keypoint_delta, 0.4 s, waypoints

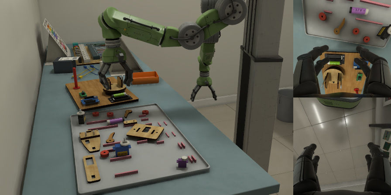R 343 713 1809, 0 100 0, -100 0 -6, 126, tips 18 -74 147, 18 74 147, -18 74 147, -18 -74 147. L -134 380 1153, 2 100 -3, -91 1 -41, 70, tips 18 43 147, 18 -43 147, -18 -43 146, -18 43 146. Base. Camera 1314, -1 36 93, 100 3 0

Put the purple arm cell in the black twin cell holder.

R500500500500500501500500500t500500500i500500500m500500500r500500500 L513507367464488578476489571t500500500i500499500m500499500r500501500 B500500500
